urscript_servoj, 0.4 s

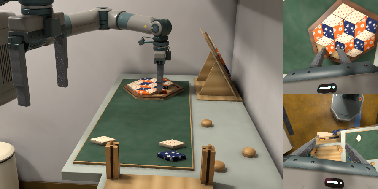R joints 120 46 -92 118 -62 98 -107, 475 -216 263, 0 0 -100, 0 100 0, 128. L joints 108 82 -110 105 -88 88 -143, 486 563 44, 0 0 -100, -26 97 0, 52. Torso joints 586. Base. Camera 940 -812 500, -35 88 -32, 93 37 0
servoj([2.1017, 0.8065, -1.6044, 2.0513, -1.0802, 1.7064, -1.8686]) # right
rq_move(0) # right
servoj([1.8812, 1.4297, -1.9124, 1.8280, -1.5384, 1.5275, -2.4926]) # left
rq_move(152) # left
set_torso([0.586])
set_base([0.000, 0.000, 0.0000])

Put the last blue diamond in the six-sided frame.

servoj([1.8911, 1.4063, -1.8934, 1.8418, -1.5222, 1.5512, -2.4387]) # left
set_base([0.000, 0.000, 0.0001])
